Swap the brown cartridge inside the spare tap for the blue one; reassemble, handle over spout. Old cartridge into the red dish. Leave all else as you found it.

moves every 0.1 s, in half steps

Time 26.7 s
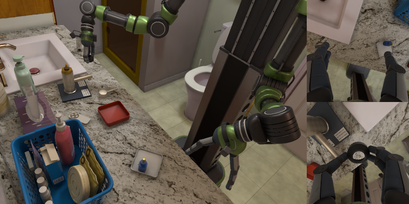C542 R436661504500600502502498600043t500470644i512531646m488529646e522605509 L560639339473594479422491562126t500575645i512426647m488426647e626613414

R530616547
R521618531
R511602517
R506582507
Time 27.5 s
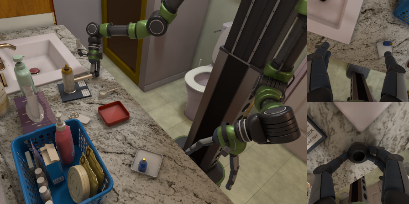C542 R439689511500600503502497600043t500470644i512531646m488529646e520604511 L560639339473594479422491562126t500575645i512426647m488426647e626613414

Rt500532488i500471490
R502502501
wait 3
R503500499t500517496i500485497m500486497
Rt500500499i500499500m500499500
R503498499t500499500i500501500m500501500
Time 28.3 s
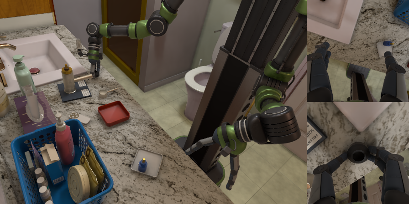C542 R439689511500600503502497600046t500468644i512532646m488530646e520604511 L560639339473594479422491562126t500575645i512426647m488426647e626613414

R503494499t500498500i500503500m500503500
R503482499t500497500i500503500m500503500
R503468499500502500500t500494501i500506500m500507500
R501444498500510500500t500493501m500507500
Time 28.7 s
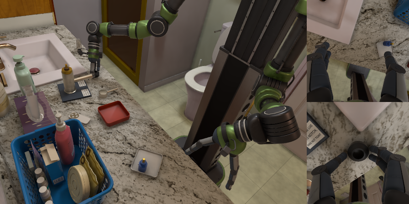C542 R439686511500600503503497600055t500464644i512536646m488535646e521605511 L559639339473594479422491562126t500575645i512426647m488426647e626613414

R499424496500522500500t500495501i500503500m500505500
R496410488500532500500
R491408478500540500500
R481410463500542500500
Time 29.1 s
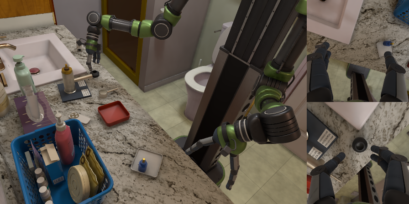C542 R438671509500600503522497598061t500460645i512538646m488538646e526607509 L560639339473594479422491562126t500575645i512426647m488426647e626613414

R475416452500544500500
R468420441497544501500
R466424436497544501500
R465426434497544501500
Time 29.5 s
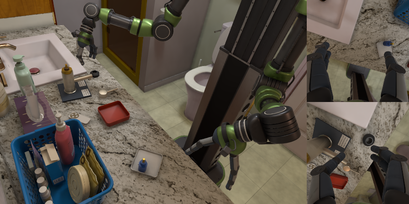C542 R432658499501600502546498589061t500460645i512538646m488538646e526607506 L560639339473594479422491562126t500575645i512426647m488426647e626613414

R463426433500544500500
R463426433500546500500
R463428433500546500500
R462436429499544502500
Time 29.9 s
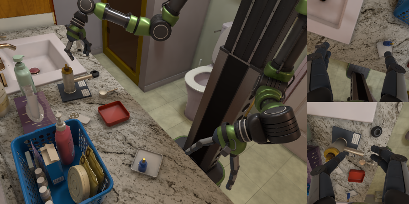C542 R426646487502600502568497573061t500460645i512538646m488538646e523606502 L560639339473594479422491562126t500575645i512426647m488426647e626613414

R459448425499544502500
R458474423499544502500
R457496425499542502500
R467514439499534502500
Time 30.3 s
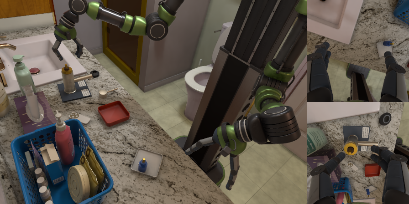C542 R418642474502600501584498554061t500460645i512538646m488538646e517603497 L560639339473594479422491562126t500575645i512426647m488426647e626613414

R475518457499524502500
R489514477
hold
R503500499500502500500
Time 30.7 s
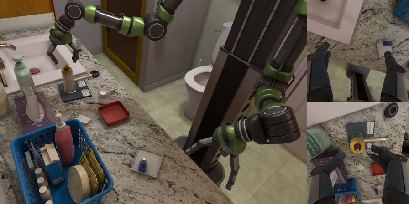C542 R416644470501600501588498547061t500460645i512538646m488538646e515602494 L560639339473594479422491562126t500575645i512426647m488426647e626613414

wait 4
R502498501
hold
R502498501
hold
hold
R500512500503502492500t500503500i500498500m500498500
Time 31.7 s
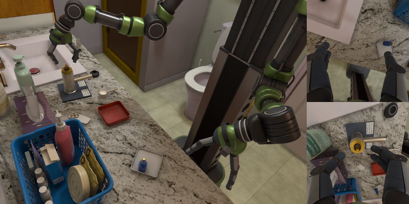C542 R416644470502600501588498547061t500460645i512538646m488538646e515602494 L560639339473594479422491562126t500575645i512426647m488426647e626613414

R498528499507506486500t500514498i500489499m500489499
R499548497507510486500t500504500i500497500m500497500
R499560497503514491500t500516497i500487498m500487498
R502556501501512498500t500496502i500502501m500502501
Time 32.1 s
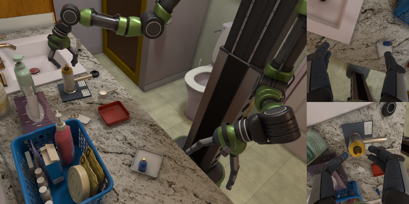C542 R415651470509599504590490542046t500469644i512532646m488532646e511599493 L560639339473594479422491562126t500575645i512426647m488426647e626613414

R502540501500510500500t500495501
R504522501
hold
hold
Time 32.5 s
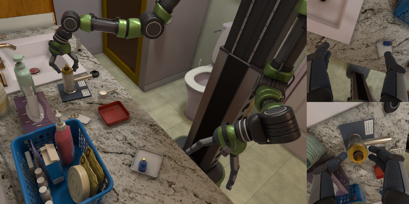C542 R416657470509599504592490538052t500465645i512534647m488534647e511599493 L560639339473594479422491562126t500575645i512426647m488426647e626613414

hold
hold
R502498501500504500500t500505500i500495500m500495500
R502498501500506500500
R502498501500508500500t500505500i500495500m500495500
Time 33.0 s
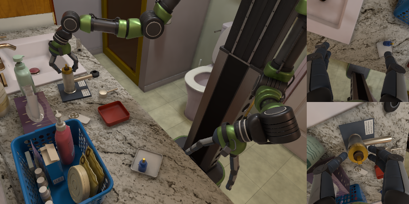C542 R415657470510599504592490537047t500467645i512531647m488531647e511599493 L560639339473594479422491562126t500575645i512426647m488426647e626613414

R502498501499502502500t500505500i500494500m500494500
R502500501499482502500t500499500i500494500m500494500
R504502501500458500500t500501500i500499500m500499500
R504504501500442500500t500510498i500492498m500493498
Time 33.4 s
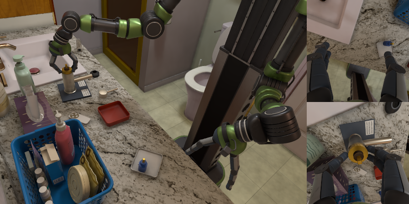C542 R416657470509600504589490544043t500468646i512529647m488527647e511599493 L560639339473594479422491562126t500575645i512426647m488426647e626613414

R502502501500442500500t500525492i500483494m500484495
R502502501500458500500t500536484i500474490m500474490
Rt500534485i500474490m500473490
R504502499i500472490m500471489
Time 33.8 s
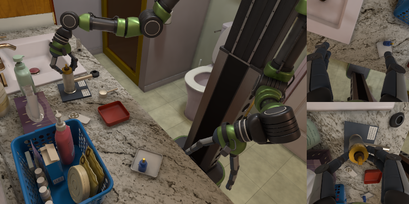C542 R415657470507600507575491566037t500473644i512527646m488528647e510599494 L560639339473594479422491562126t500575645i512426647m488426647e626613414

Rt500531487
hold
hold
R504500499500478500500
R506496500500452500500
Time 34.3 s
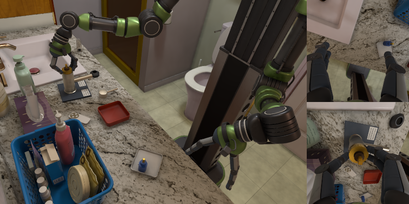C542 R415657470507600507572490568037t500473644i512527646m488527647e509598494 L560639339473594479422491562126t500575645i512426647m488426647e626613414

R506496500501414498500
R506496500501388498500
R506496500500370500500
R508498501498364499500
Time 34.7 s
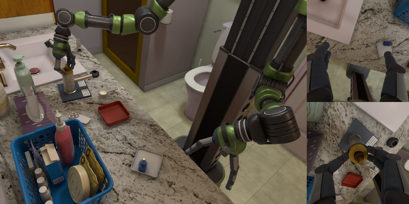C542 R415657470502599510524489597037t500473644i512527646m488527647e504595494 L559639339473594479422491562126t500575645i512426647m488426647e626613414

R506496502498362499500
R506496502501362498500
R506496502500362500500
R505496504500360500500
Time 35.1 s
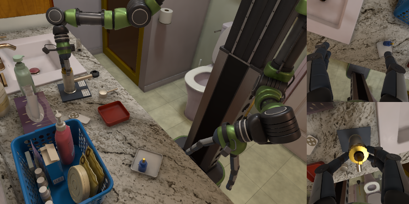C542 R416657470494599509446489584037t500473644i512527646m488527647e495587493 L560639339473594479422491562126t500575645i512426647m488426647e626613414

R503496503501360498500
R503496503503362499500
R503496503503362499500
R501496503502362501500
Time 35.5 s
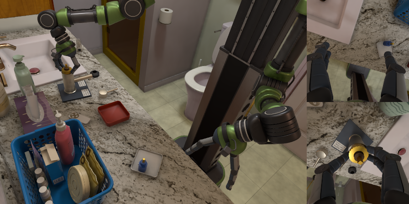C542 R416657470490599502402490519037t500473644i512527646m488527647e487578489 L560639339473594479422491562126t500575645i512426647m488426647e626613414

R501496504502360501500
R501496504502360501500
R499496502502360501500
R499496502502362501500
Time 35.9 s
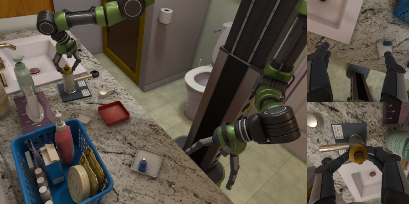C542 R416657470492599493419490442037t500473644i512527646m488527647e488578485 L560639339473594479422491562126t500575645i512426647m488426647e626613414

R497496501501362503500
R498496499501360503500
R498496499501360503500
R499496497501360503500
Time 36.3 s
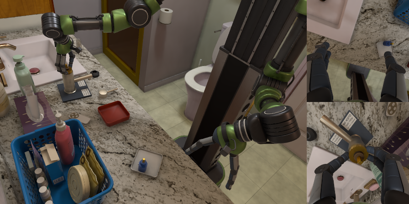C542 R416657471500599489486489402037t500473644i512527646m488527647e496586484 L560639339473594479422491562126t500575645i512426647m488426647e626613414

R499496497501360504500
R501496498501360504500
R501496496501360504500
R501496496501360504500
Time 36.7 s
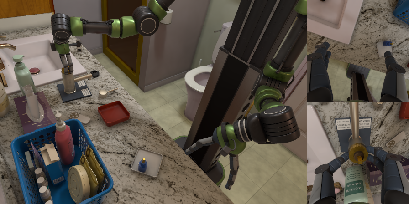C542 R415657470508599492562489422037t500473644i512526646m488527647e505594486 L559639339473594479422491562126t500575645i512426647m488426647e626613414

R501496496499360504500
R503496497499366504500
R503496497499386504500
R503496497499414504500
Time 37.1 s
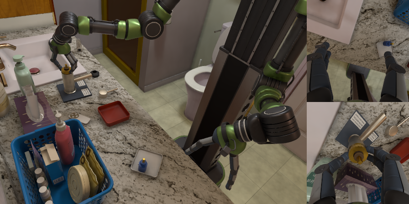C542 R415656470511599500599489488037t500472644i512526646m488526647e511599490 L559639339473594479422491562126t500575645i512426647m488426647e626613414

R503496497497448503500
hold
hold
hold
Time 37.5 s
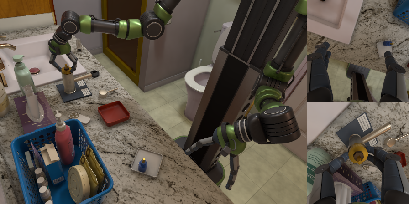C542 R415656470510599501599490511037t500472644i512526646m488526647e512600491 L560639339473594479422491562126t500575645i512426647m488426647e626613414

hold
R504496499500502500500t500524492i500479493m500478492
R506496500500506500500t500508498i500493498m500492498
R506498500500510500500t500499500i500501500m500501500
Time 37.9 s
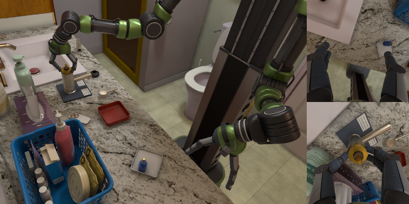C542 R415656470510599501599490509038t500471644i512526646m488526647e511599491 L559639339473594479422491562126t500575645i512426647m488426647e626613414

R504498499499518502500t500499500i500502500m500502500
R504498501499534502500t500498500i500504500m500504500
R502498501500554500500t500498500i500505500m500505500
R504498501500584500500t500495500i500507500m500506500
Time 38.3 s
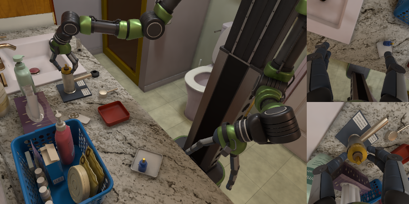C542 R416656470510599499599490488046t500467644i512530646m488530647e512599491 L560639339473594479422491562126t500575645i512426647m488426647e626613414

R502498501500608500500t500495501i500505500
R501498503500626500500t500495501
R501498503500632500500t500498501
R501496503502636501500t500501500
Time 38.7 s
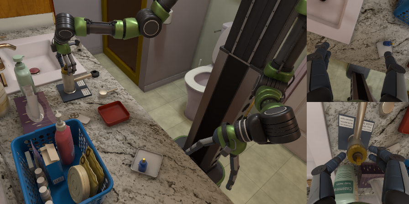C542 R416657470507599491566489426055t500462645i512534646m488534647e507596487 L560639339473594479422491562126t500575645i512426647m488426647e626613414

R503496503502636501500
R502496501502636501500t500502500
R504498501502634501500
R504498501500634500500
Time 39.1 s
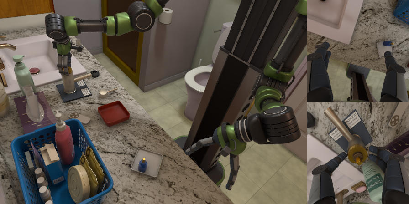C542 R416657470499599489493489401053t500464645i512534646m488534647e499589484 L560639339473594479422491562126t500575645i512426647m488426647e626613414

R504496501501634498500
R504496501501634498500
R504496501501634498500
R506496502501636498500
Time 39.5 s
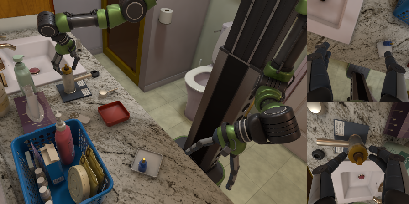C542 R416657470492599493425489435053t500464645i512534646m488534647e489579484 L560639339473594479422491562126t500575645i512426647m488426647e626613414

R504496499500636500500
R504496501500636500500
R504498499500634500500
R504496501498634499500
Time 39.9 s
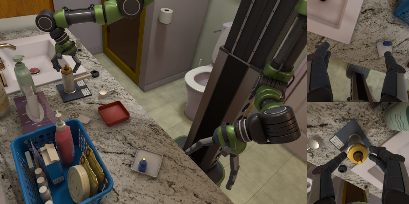C542 R416656470489599501401489509053t500464645i512534646m488534647e486576487 L560639339473594479422491562126t500575645i512426647m488426647e626613414

R504498499498634499500
R504498499498636499500
R504498499498636499500
R503496499498636499500
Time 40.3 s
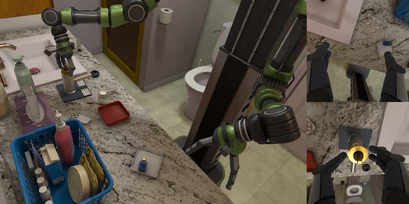C542 R416656470493599508437489577053t500464645i512534646m488534647e492584492 L560639339473594479422491562126t500575645i512426647m488426647e626613414

R503496499498634499500
R503498499498634499500
R503498499498634499500
R502498501500634500500
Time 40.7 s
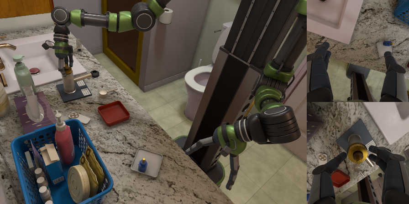C542 R415656470502599510510490599053t500464645i512534646m488534647e501593494 L560639339473594479422491562126t500575645i512426647m488426647e626613414

R502498501499634502500
R502498501499634502500
R502498501499632502500
R502498501499610502500
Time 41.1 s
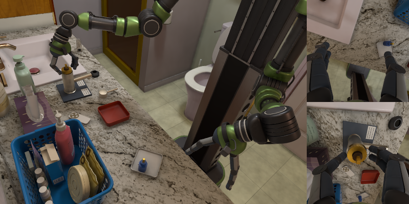C542 R415656470508599507577489563053t500464645i512534646m488534647e509598494 L560639339473594479422491562126t500575645i512426647m488426647e626613414

R501498498499584502500
R503498499499550502500
hold
hold
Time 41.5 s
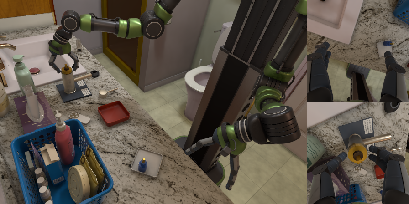C542 R415656470509600504592490538053t500464645i512534646m488534647e511600493 L560639339473594479422491562126t500575645i512426647m488426647e626613414

hold
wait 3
R502500501500502500500t500505500i500495500m500495500
R502500501500504500500
R502498501500506500500t500505500m500495500
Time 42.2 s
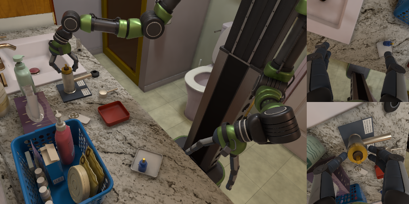C542 R415656470509600504592490537047t500467645i512531646m488531647e512600493 L560639339473594479422491562126t500575645i512426647m488426647e626613414

R502498501t500505500i500495500m500495500
R502498501500482500500t500499500i500495500m500495500
R503498499500456500500t500499500i500495500m500495500
R504498499500418500500t500502500i500499500m500499500
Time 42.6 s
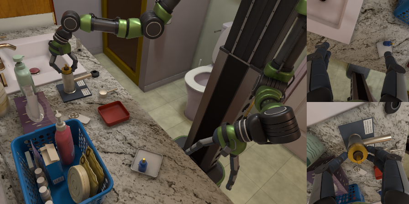C542 R415656470509600504589490544043t500468646i512528647m488527647e511599493 L560639339473594479422491562126t500575645i512426647m488426647e626613414

R503498499500390500500t500516496i500491498m500492498
R502498501500370500500t500529490i500481494m500483494
R502498501500364500500t500537484i500473490m500475491
R504498501498362499500t500534485m500475491
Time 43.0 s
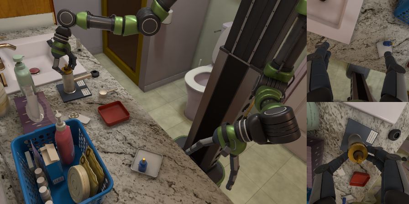C542 R416656469504599510541489591038t500472644i512528647m488525646e506596494 L560639339473594479422491562126t500575645i512426647m488426647e626613414

R504496501498362499500i500471489m500474490
R504496501498362499500
R504496501498362499500
R504496501498362499500
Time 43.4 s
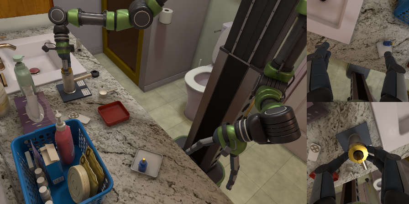C542 R416656470496599510463489592037t500472644i512527647m488525646e497589494 L560639339473594479422491562126t500575645i512426647m488426647e626613414

R504496501500362500500
R502496501500362500500
R502496501501362498500
R502496501501362498500
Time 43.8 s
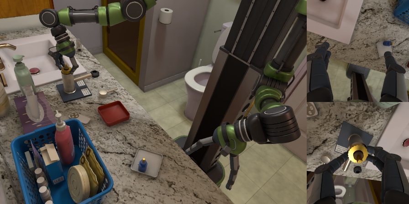C542 R416656470490599503408489537037t500472644i512527646m488525646e488580490 L560639339473594479422491562126t500575645i512426647m488426647e626613414

R504496501503362499500
R504496501502362501500
R504496501502360501500
R503496499503360499500
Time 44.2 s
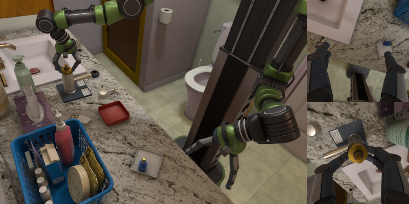C542 R416656470490599495409489459037t500472644i512527646m488525646e487577486 L559639339473594479422491562126t500575645i512426647m488426647e626613414

R503496499503360499500
R503496499504362501500
R504496499501362503500
R504496499503362503500
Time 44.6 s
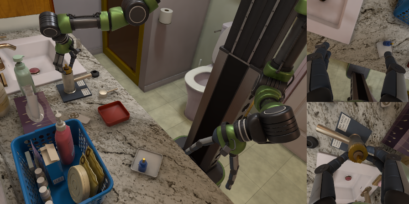C542 R415656470497599489467489406037t500472644i512527646m488525646e494584484 L559639339473594479422491562126t500575645i512426647m488426647e626613414

R504498499504360501500
R504498499504360501500
R504496499501360503500
R505496498501362503500
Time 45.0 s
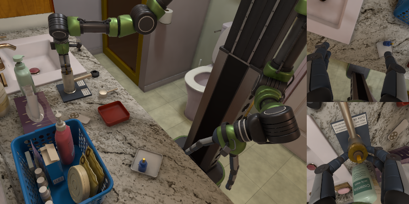C542 R415656470506599490545489412037t500472644i512527646m488525646e503593486 L559639339473594479422491562126t500575645i512426647m488426647e626613414

R504496499501362503500
R504496499501362503500
R504496499501366504500
R504496499499386504500
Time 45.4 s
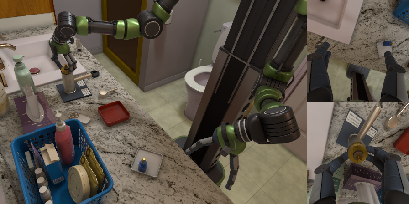C542 R415656470511599497595489471037t500472644i512527646m488525646e510598489 L559639339473594479422491562126t500575645i512426647m488426647e626613414

R504496501499414504500
R504496501499448502500
hold
hold
